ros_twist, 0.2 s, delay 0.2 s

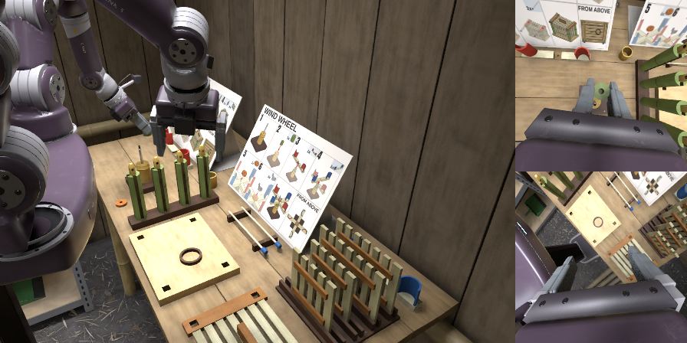R 334 -116 411, 2 32 -95, 93 -36 -10, 94. L 301 471 211, 57 2 -82, 4 -100 1, 27. Base. Camera 224 -766 747, 30 81 -51, 94 -35 -1

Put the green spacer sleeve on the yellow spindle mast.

right_twist: {linear: {x: -0.002, y: 0.001, z: 0.001}, angular: {x: 0.00, y: 0.00, z: 0.00}}
right_gripper: {position: 0.094}
left_twist: {linear: {x: -0.042, y: -0.002, z: -0.066}, angular: {x: 0.00, y: -0.01, z: 0.04}}
left_gripper: {position: 0.000}
cmd_vel: {linear: {x: 0.000, y: 0.000}, angular: {z: 0.00}}
